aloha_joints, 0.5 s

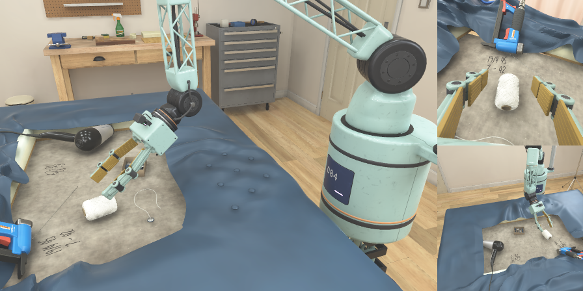R joints 26 54 129 139 57 -2, 811 -170 855, 79 23 -57, 28 -96 0, 97. Torso joints 149. Base. Camera 760 717 1375, -29 -85 -44, -95 32 -1
[0.449, 0.945, 2.252, 2.431, 1.002, -0.042, 0.55, 0.149, 0.000, 0.000, 0.000]

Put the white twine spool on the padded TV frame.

[0.435, 1.017, 2.201, 2.444, 1.016, -0.057, 0.55, 0.149, 0.000, 0.000, 0.000]
